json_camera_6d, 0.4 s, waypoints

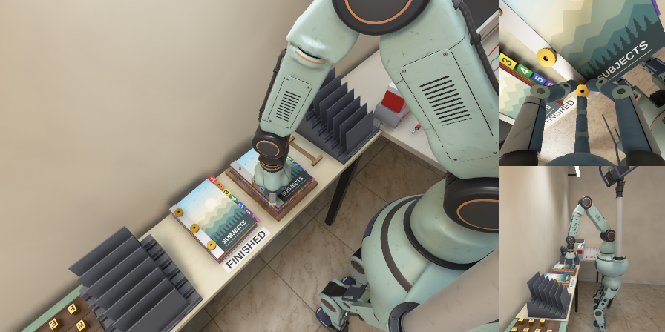R 64 77 828, 6 56 82, 86 39 -33, 19, tips 0 -17 146, 15 9 147, -16 9 147. Base. Camera 803, -6 -57 -82
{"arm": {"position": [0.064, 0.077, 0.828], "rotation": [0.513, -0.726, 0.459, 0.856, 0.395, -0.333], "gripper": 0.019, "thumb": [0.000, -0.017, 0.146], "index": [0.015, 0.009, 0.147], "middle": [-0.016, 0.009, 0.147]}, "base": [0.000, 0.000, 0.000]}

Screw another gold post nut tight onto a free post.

{"arm": {"position": [0.064, 0.077, 0.828], "rotation": [0.949, -0.288, 0.129, 0.311, 0.776, -0.548], "gripper": 0.004, "thumb": [0.000, -0.010, 0.144], "index": [0.005, 0.004, 0.142], "middle": [-0.005, 0.003, 0.142]}, "base": [0.000, 0.000, 0.000]}
